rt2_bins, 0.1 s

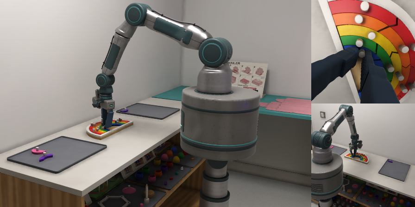R 574 -181 797, 0 0 -100, 65 -76 0, 10. Base. Camera 113 1530 1332, 11 -97 -23, -99 -12 2

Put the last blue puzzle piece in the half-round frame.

0 128 128 128 128 128 128 203 128 128 128
